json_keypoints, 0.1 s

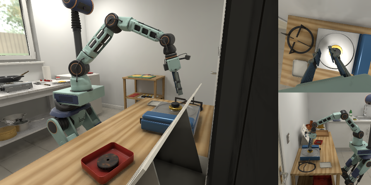R 665 59 161, 25 7 -97, 31 -95 1, 34. Base. Camera 753 -789 354, -35 91 -24, 93 36 -2
{"arm": {"points": [635.6, 50.4, 277.2, 656.9, 84.8, 161.1, 673.7, 33.8, 161.5]}, "base": [0.0, 0.0, 0.000]}

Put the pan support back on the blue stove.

{"arm": {"points": [630.3, 59.4, 275.8, 655.3, 101.1, 162.8, 679.0, 52.9, 163.1]}}
